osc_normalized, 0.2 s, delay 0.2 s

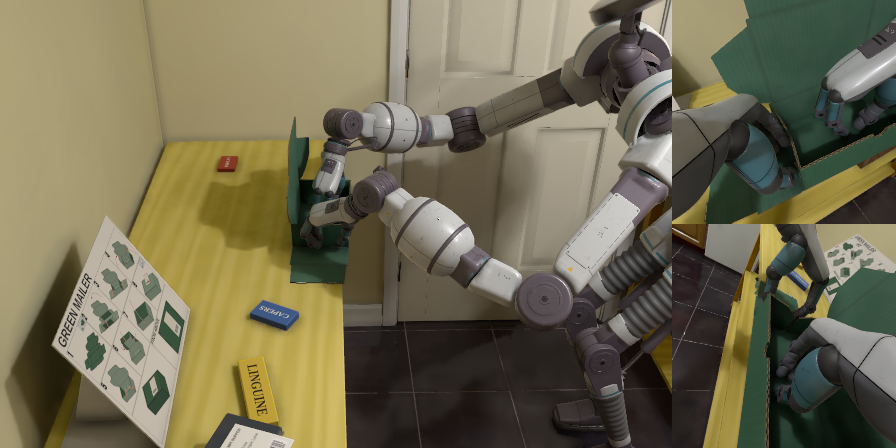R 847 -71 822, 6 -4 -100, 43 90 -1, 13, tips 18 41 152, 29 71 152, 6 77 154. L 843 72 838, -2 -34 -94, -99 14 -3, 37, tips 22 -29 153, 29 -86 154, 6 -86 154. Base. Camera 834 1729 1902, 0 -85 -52, -100 1 -1

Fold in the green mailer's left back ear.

[0.000, 0.000, 0.000, 0.000, 0.000, 0.000, 0.72, 0.000, 0.000, 0.000, 0.000, 0.000, 0.000, 0.000, 0.000, 0.000, 0.002, 0.085, 0.004, 0.000, 0.000, 0.000, 0.42, -0.003, 0.048, 0.010, 0.000, -0.031, 0.005, 0.000, -0.013, 0.010, 0.000, 0.000, 0.000]
